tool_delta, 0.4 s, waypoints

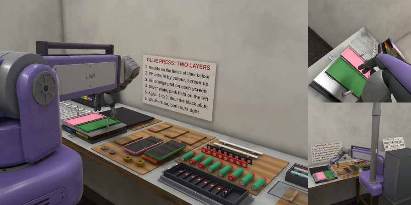R -183 332 1051, -3 99 14, -73 -11 67, 85, tips 15 -5 122, 24 95 122, 6 94 123, -8 32 78, -18 32 70. Base. Camera 1237, 1 27 96, 100 -2 0

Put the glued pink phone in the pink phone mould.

R463385501508497499493t499507500i500498500m500498500r500500499l501500501 B500500500
